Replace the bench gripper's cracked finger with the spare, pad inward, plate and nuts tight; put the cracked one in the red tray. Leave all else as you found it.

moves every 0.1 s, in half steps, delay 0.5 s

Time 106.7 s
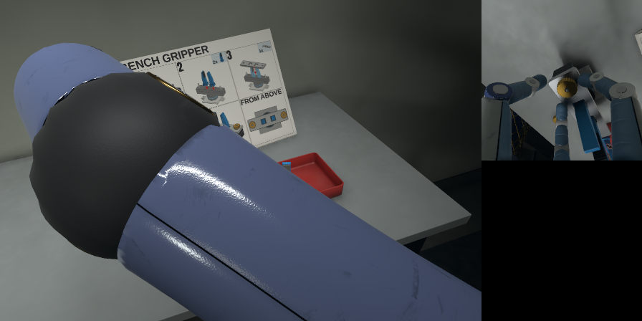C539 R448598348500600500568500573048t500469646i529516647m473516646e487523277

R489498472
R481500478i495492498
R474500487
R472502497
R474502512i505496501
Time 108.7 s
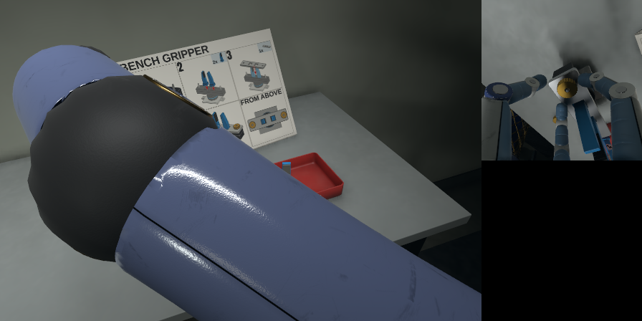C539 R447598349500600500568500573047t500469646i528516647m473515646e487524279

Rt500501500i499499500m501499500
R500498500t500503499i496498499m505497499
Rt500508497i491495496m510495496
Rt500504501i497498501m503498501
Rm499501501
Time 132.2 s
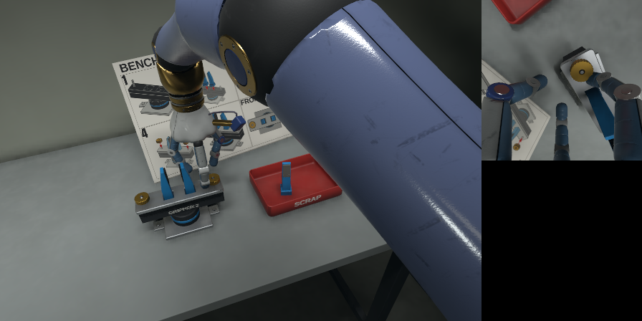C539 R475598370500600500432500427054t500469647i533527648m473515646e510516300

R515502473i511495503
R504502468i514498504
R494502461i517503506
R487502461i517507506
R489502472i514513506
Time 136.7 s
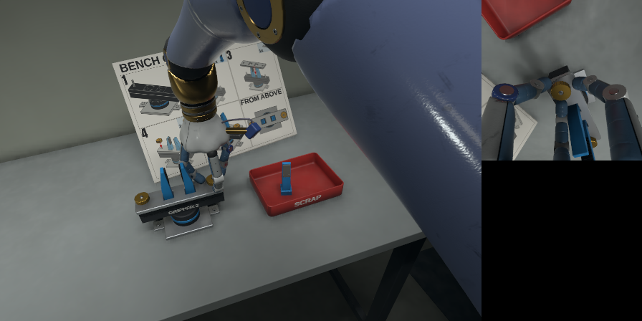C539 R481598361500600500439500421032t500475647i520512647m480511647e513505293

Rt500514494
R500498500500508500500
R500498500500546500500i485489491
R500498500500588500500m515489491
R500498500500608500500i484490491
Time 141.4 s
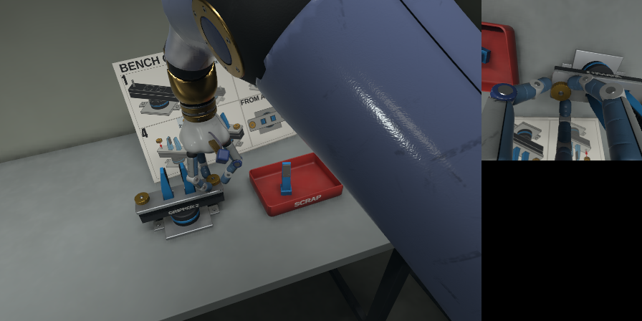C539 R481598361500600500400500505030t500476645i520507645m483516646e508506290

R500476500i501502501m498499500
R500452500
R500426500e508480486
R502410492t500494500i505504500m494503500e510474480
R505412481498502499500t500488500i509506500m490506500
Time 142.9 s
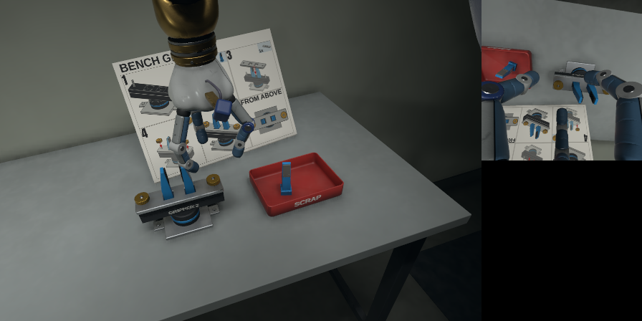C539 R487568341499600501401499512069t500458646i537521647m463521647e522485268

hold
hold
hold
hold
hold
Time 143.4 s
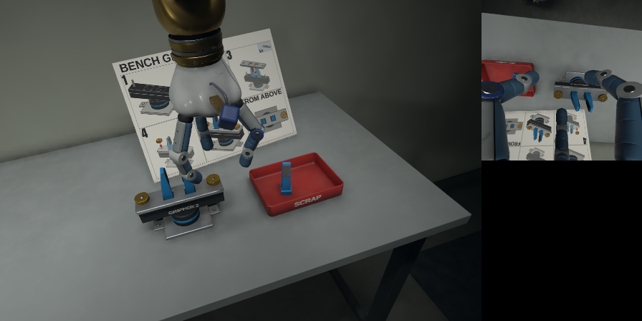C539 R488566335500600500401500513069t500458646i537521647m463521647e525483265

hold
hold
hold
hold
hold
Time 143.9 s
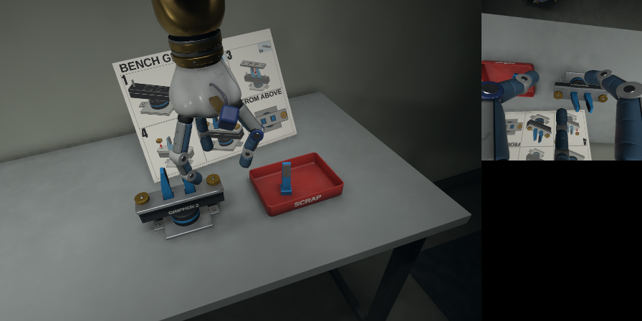C539 R488566335500600500401500513069t500458646i537521647m463521647e525483265

hold
hold
hold
hold
hold
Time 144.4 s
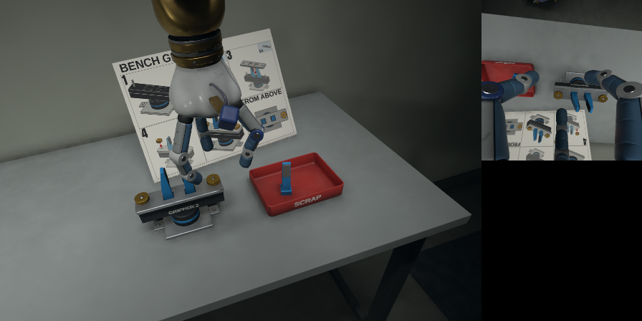C539 R488566335500600500401500513069t500458646i537521647m463521647e525483265

done
